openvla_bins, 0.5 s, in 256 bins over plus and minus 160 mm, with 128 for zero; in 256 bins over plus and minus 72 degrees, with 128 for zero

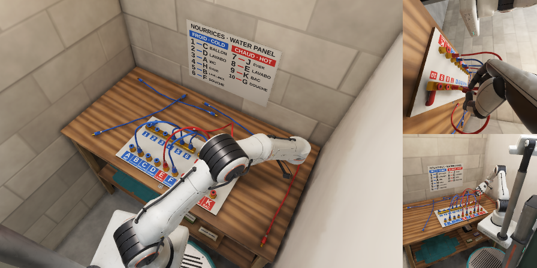R 131 85 1146, -39 -12 91, -90 27 -35, 1, tips 24 50 155, 26 81 158, 9 64 89, -14 61 79, -31 59 72. Base. Camera 1124, 0 -59 -80

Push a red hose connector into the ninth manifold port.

99 134 150 150 103 104 0 128 128 128 128 128 128 128 128 128 128 128 128 128 128 128 128 128 128
